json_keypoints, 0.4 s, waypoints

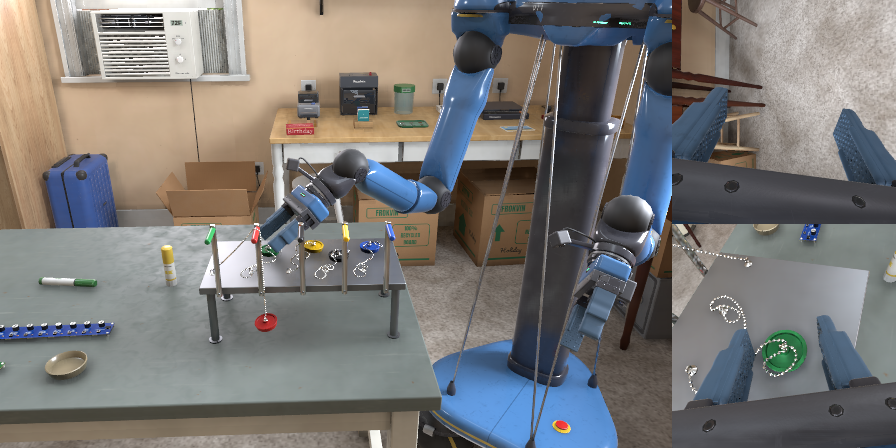R 681 -349 167, 75 -34 -56, -41 -91 0, 56. L 591 239 138, 77 0 -64, -61 -34 -72, 94. Camera 1375 388 636, -71 -58 -40, -63 78 0
{"right": {"points": [590.0, -308.4, 234.1, 696.2, -314.6, 166.7, 664.8, -384.3, 167.0]}, "left": {"points": [499.4, 239.9, 215.2, 556.6, 220.2, 97.0, 625.8, 258.8, 179.0]}}

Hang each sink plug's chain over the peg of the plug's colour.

{"right": {"points": [592.2, -309.5, 224.9, 698.5, -315.2, 157.6, 667.4, -385.1, 157.9]}, "left": {"points": [499.4, 239.8, 215.2, 556.7, 220.2, 96.9, 625.8, 258.7, 179.0]}}
